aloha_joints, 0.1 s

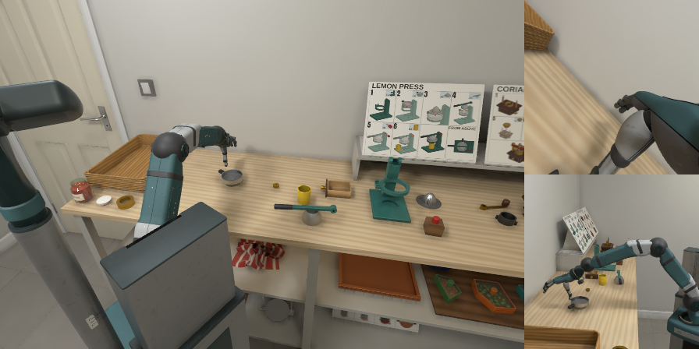R joints 61 31 82 15 -3, 416 -611 79, 9 -23 -97, 51 -83 24, 96, tips 15 -22 118, 22 116 118, 4 116 120. Torso joints 468. Base. Camera -529 183 725, 58 -62 -53, -74 -67 -3
[1.062, 0.544, 1.439, 0.269, -0.047, 1.00, 0.015, -0.022, 0.118, 0.022, 0.116, 0.118, 0.004, 0.116, 0.120, 0.468, 0.000, 0.000, 0.000]

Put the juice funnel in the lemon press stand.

[1.082, 0.452, 1.533, 0.330, -0.142, 1.00, 0.015, -0.021, 0.118, 0.021, 0.116, 0.118, 0.004, 0.117, 0.120, 0.468, 0.000, 0.000, 0.000]
